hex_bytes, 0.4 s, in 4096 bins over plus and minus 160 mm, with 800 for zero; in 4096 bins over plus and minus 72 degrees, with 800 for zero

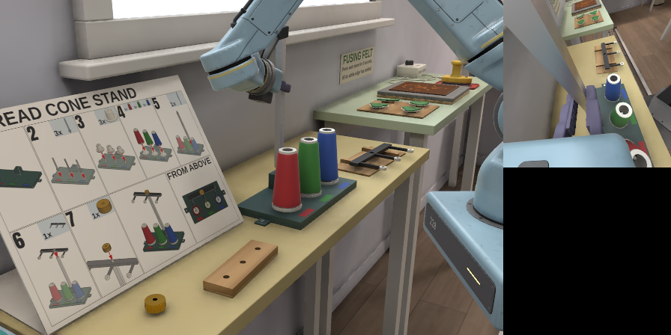R 61 189 1046, 51 35 79, 84 0 -55, 13. Camera 420, 0 32 95, 100 1 0

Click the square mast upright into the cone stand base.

77E80082C7FD7F47F9FFF
